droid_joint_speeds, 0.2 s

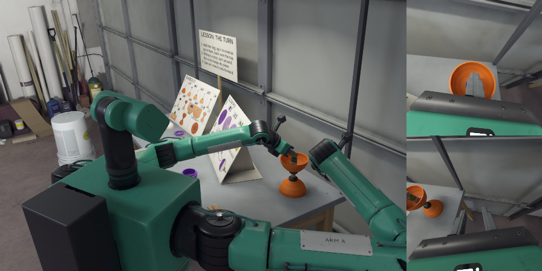R joints 86 74 -76 121 -124 76 60, 611 -408 221, 69 -14 -71, -19 -98 1, 36. L joints 78 -2 -71 65 -134 58 31, 782 -188 172, 62 -44 -64, -58 -81 0, 0. Torso joints 601. Base. Camera -468 -586 871, 76 50 -42, 52 -85 -7

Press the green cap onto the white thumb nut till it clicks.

[0.00, -0.01, 0.00, -0.01, 0.00, 0.00, 0.00, 0.68, -0.03, -0.01, -0.01, -0.03, -0.01, -0.04, -0.01, 1.00, 0.000, 0.000, 0.000, 0.00]
